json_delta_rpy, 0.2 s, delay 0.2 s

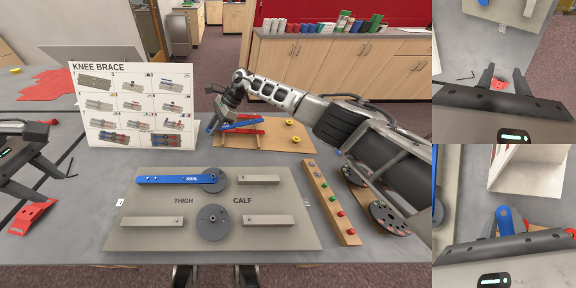R 545 18 57, -15 51 -85, 96 29 0, 30. L 260 350 151, 0 0 -100, -100 -1 0, 40. Base. Head 0 47. Camera 120 0 429, 68 0 -73, 0 -100 0

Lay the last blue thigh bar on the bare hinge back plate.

{"right": {"position": {"x": -1.6, "y": -0.5, "z": 0.1}, "rotation": {"roll": 0.1, "pitch": 0.0, "yaw": -1.5}, "grip": 0.00}}
